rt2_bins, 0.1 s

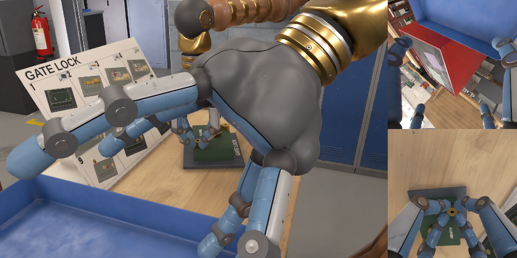R 590 -5 915, -1 0 -100, 73 -68 -1, 17, tips 0 -18 177, 17 0 176, -1 18 178, -19 -1 177. L 586 482 1090, 69 32 -64, -49 -45 -75, 195, tips 0 110 179, 110 0 179, 0 -110 179, -110 0 179. Base. Camera 517 700 1274, 10 -90 -42, -99 -10 -2

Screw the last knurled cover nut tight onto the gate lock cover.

0 128 128 128 127 128 87 252 128 128 128 128 128 128 128 128 128 128 128 128 128 128 128 128 128 128 0 128 128 128 128 128 128 128 128 128 128 128 128 128 128 128
